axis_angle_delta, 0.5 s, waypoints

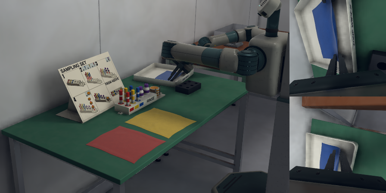R 739 -236 29, 56 11 -82, -81 -15 -57, 18. L 701 -34 29, 56 11 -82, -81 -15 -57, 8. Base. Camera -719 2066 899, 57 -73 -36, -79 -62 1

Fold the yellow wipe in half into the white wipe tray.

right position: -0.5 -0.2 0.9; rotation: 0.74 -0.67 0.01 0.4
left position: -0.5 -0.2 0.9; rotation: 0.17 -0.98 0.11 0.1; gripper: 1.8
base: 0.0 0.0 0.0
